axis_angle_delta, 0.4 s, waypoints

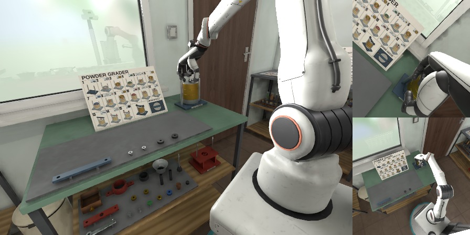R 633 -296 180, -1 -2 -100, 100 -10 -1, 21, tips 24 37 155, 24 96 156, 9 62 105, -14 57 94, -31 56 84. Base. Camera 56 403 392, 63 -64 -43, -73 -68 -6

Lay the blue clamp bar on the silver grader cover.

position: -1.1 15.1 -1.8; rotation: 0.24 0.07 -0.97 2.2; gripper: 2.1; thumb: 0.0 0.0 0.0; index: 0.0 0.0 0.0; middle: 0.0 0.0 0.0; little: 0.0 0.0 0.0
base: 0.0 0.0 0.0
